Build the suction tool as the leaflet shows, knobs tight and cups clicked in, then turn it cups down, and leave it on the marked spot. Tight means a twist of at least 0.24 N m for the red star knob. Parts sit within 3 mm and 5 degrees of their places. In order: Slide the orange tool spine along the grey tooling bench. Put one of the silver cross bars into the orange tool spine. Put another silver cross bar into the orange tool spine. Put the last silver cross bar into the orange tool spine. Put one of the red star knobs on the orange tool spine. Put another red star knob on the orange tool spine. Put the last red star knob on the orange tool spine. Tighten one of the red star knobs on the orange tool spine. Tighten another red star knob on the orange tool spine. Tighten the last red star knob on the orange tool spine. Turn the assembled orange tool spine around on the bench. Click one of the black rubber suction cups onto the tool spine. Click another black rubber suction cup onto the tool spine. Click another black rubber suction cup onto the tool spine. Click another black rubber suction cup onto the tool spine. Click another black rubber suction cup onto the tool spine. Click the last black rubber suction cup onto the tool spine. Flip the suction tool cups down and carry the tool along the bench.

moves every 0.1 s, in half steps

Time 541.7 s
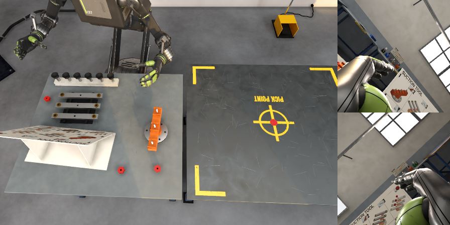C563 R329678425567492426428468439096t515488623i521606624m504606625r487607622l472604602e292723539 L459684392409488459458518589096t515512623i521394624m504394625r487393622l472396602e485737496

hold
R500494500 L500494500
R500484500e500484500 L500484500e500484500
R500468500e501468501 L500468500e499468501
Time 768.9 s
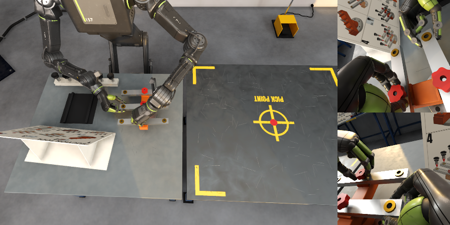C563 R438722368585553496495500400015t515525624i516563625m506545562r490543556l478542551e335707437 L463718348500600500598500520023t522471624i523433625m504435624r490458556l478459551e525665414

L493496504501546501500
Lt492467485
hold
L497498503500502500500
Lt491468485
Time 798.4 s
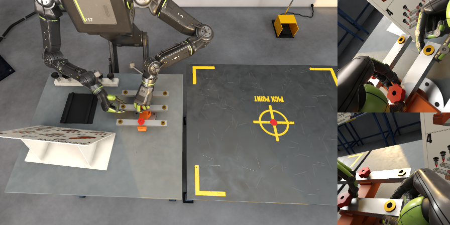C563 R438722368585553495495500400014t515525624i515564625m506545562r490543556l478542551e335707437 L462718368501600501555498583025t516473624i524432625m506433625r490460563l479461557e535670433

L499494501500584503500t501481494i499512497m500511496r500500497
L499494501500584503500r500500497l501499498
L497494503499584501500r500500497l500500498
L497494503500588500500i498511497r500500497l500500498
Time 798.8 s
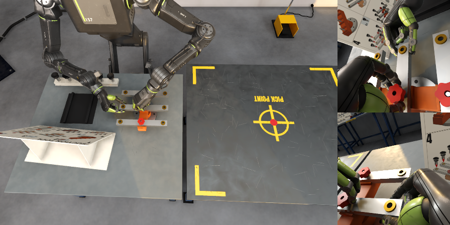C563 R438722368585553495495500400014t515525624i515564625m506545562r490543556l478542551e335707437 L462718367501600500594499535025t515473624i525433625m506433625r490460560l479460555e536664430

L497496503500596500500
L496496504500600500500r500499498l500499498
L496496504500602500500
L496496504500604500500
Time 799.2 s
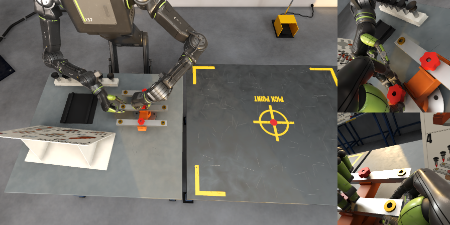C563 R438722368585553495495500400014t515525624i515564625m506545562r490543556l478542551e335707437 L462718367500600500592500461025t514473624i524434625m506434625r490459558l479460553e526668417

L497496506500606500500t503481494r499499498l500499498e437492427
L497496506499606499500
L497496506500602497500t503482495i499508498m500508497e440476438
L497496506500576497500t501491498i499503499m500503499r500500501l500500501e457470455
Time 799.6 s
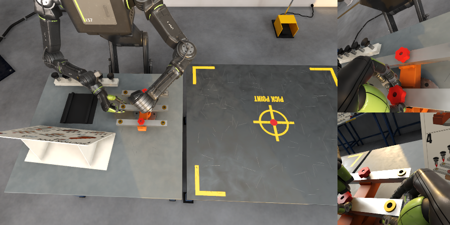C563 R438722368585553495495500400014t515525624i515564625m506545562r490543556l478542551e335707437 L462718367500600500540500408025t516475624i524435625m506436625r490459556l478459551e513665403

L499496504500538497500t499500500i500499500m500499500
L499496504499510499500t498502500i500497500m500496500e496484490
L499496504499494499500t499503500i500495500m500495500
L499498501499462499500t499509499i500488500m500487500r500500502l501501502
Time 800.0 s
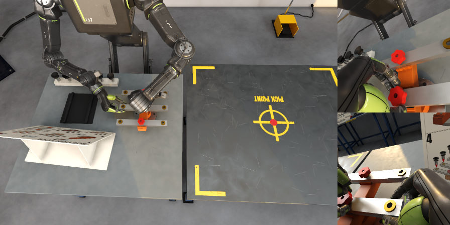C563 R438722368585553495495500400014t515526624i515564625m506545562r490543556l478542551e335707437 L462717368500600500537500407034t515479625i524430625m506431625r490459557l478459552e511662400

L500500500500424500500t500510499r500500504l501502503e544504535
L503500500500404500500t500506500r500501503l500501502
L503498500500398500500t500501500r500502504l501502503
L501498501499396501500r500502503l501501503
